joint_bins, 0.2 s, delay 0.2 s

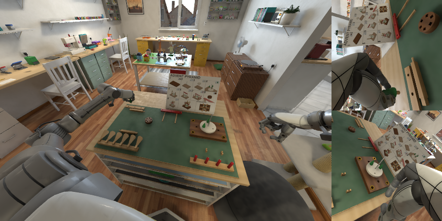R joints 78 79 -79 123 87 -41 11, 601 -222 242, 0 0 -100, 60 80 0, 6, tips 17 35 123, 18 67 124, 7 47 80, -11 44 71. L joints 8 63 0 95 68 -48 -54, 633 625 124, 44 38 -81, -68 73 -3, 5, tips 16 -34 134, 17 -63 136, 7 -48 71, -11 -45 63. Torso joints 721. Base. Camera 129 40 648, 66 35 -66, 47 -88 0

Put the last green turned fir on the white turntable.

128 128 128 128 128 128 128 15 128 128 128 128 128 128 128 128 128 128 128 128 129 125 126 150 121 119 140 0 129 127 127 128 129 128 128 128 128 127 127 127 128 128 128 128
